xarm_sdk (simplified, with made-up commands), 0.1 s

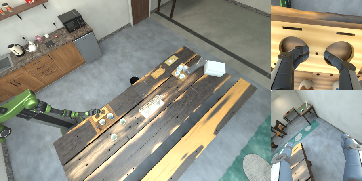R 578 -656 749, 84 -20 -51, -42 -83 -37, 126, tips 0 -75 146, 12 74 147, -12 74 147. L 362 672 34, 0 0 -100, -1 100 0, 33, tips 0 25 145, 12 -26 146, -12 -26 146. Base. Camera 1206 900 1850, -39 24 -89, 63 78 -6
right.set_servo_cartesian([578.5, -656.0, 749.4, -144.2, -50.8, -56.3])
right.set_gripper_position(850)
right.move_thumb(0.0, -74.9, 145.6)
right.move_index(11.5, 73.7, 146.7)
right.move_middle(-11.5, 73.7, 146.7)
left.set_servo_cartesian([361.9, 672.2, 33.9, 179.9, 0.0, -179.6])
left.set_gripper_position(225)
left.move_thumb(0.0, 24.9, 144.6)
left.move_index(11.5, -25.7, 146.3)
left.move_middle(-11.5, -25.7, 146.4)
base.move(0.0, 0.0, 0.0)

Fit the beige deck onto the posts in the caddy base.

right.set_servo_cartesian([578.5, -655.8, 749.5, -144.2, -50.8, -56.3])
right.move_thumb(0.0, -74.8, 145.6)
right.move_index(11.5, 73.6, 146.8)
right.move_middle(-11.5, 73.6, 146.8)
left.set_servo_cartesian([359.8, 664.6, 69.4, 178.3, 1.0, -180.4])
left.set_gripper_position(126)
left.move_thumb(0.0, 1.9, 135.6)
left.move_index(11.5, -5.8, 140.2)
left.move_middle(-11.5, -5.7, 140.4)
